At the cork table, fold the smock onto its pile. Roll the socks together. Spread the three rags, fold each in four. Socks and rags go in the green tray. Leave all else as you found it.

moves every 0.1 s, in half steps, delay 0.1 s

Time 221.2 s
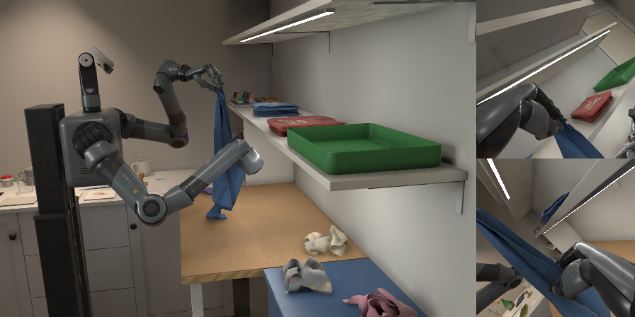C512 R487583650426514566567500574005t517535624i524556625m506555625r487553621e427608569 L478521659566571474434571526000t517464624i524449625m506448626r487452621e429578731

Rt500506499i499494499m500494499r500496500
Rt500507499i499494498
Rt500506498m500497498
Rt502518494i499489496m500494497
Rt504529488i499483493m500490495
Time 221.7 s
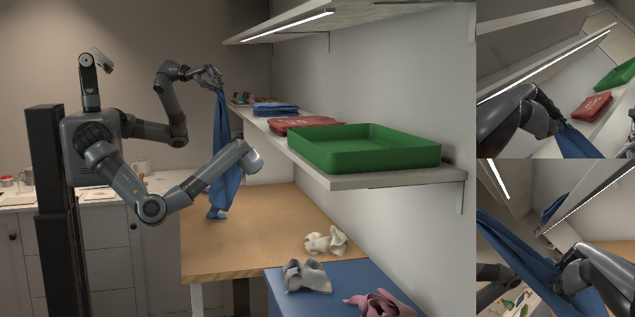C512 R487583650426514566567500574000t516537625i524552625m506550626r487547621e427608569 L478521659566571474434571526000t517464624i524449625m506448626r487452621e429578731

Rt505535484i498480491m500489494
hold
Rm500489494
Ri498480491
hold
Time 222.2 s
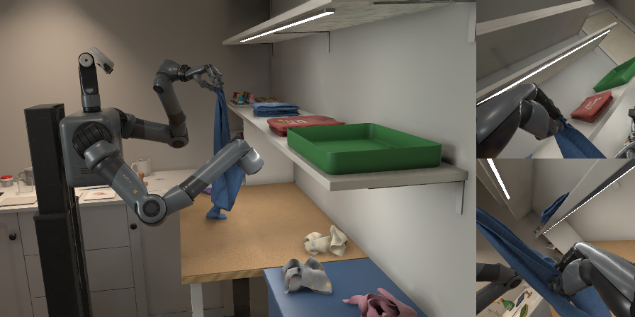C512 R487583650426514566567500574000t516538624i524551625m506550626r487547621e427608569 L478521659566571474434571526000t517464624i524449625m506448626r487452621e429578731

hold
Rt505535484m500488494
hold
hold
hold
Rt506535483
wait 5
R498496494498502500500
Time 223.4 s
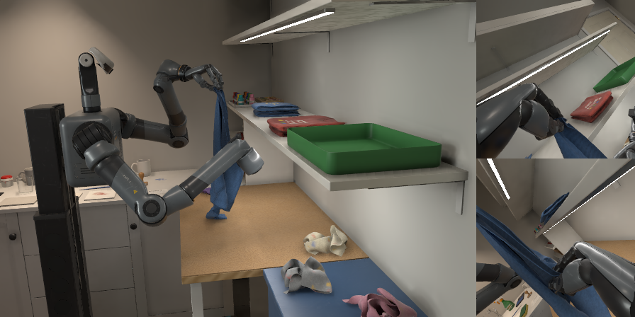C512 R487583650426514566567500574000t516539624i524550625m506550626r487547621e427608569 L478521659566571474434571526000t517464624i524449625m506448626r487452621e429578731

R499492486496506498500
R500490476494512496500
R498486470494514494500
R496482464492518493500
R497480458490520493500
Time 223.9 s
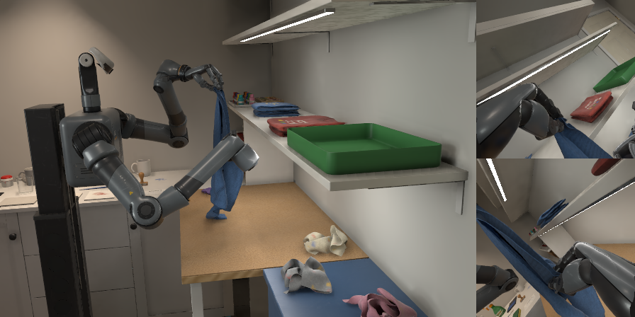C512 R487581646432519571572501569000t516539624i524550625m506550626r487547621e425609564 L478521659566571474434571526000t517464624i524449625m506448626r487452621e429578731

R497478454489522491500
R497478456489522491500
R499480462490518493500
R498484468494514494500
R497488478496512496500
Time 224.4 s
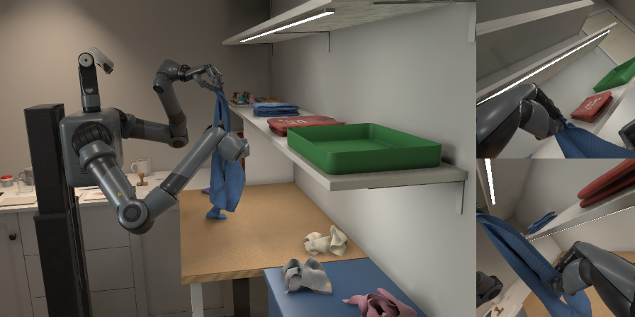C512 R487575633450532581585501552000t516538624i524550625m506550626r487547621e418608554 L478521658566571474434571526000t517464624i524449625m506448626r487452621e429578731

R499492484496508498500
R501496492
hold
R500498500500500500500
hold
